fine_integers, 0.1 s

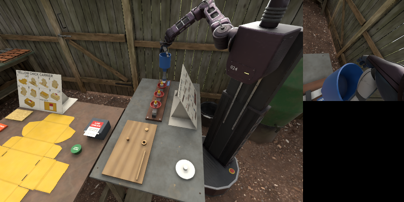R 100 -625 301, -3 6 -100, -17 -98 -5, 81, tips 11 -26 95, 18 105 94, 4 105 96, -11 104 93, -24 98 78. Base. Camera 765 279 758, -38 -66 -65, -85 52 -3
10002,-62537,30086,-30713,2612,619,8060,1148,-2592,9470,1817,10479,9440,351,10463,9566,-1102,10357,9337,-2359,9818,7769,0,0,0

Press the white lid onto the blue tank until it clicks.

9999,-62563,30827,-30712,2614,619,8060,1226,-2582,9433,1812,10438,9451,361,10505,9533,-1097,10455,9256,-2446,10070,7513,0,3,1
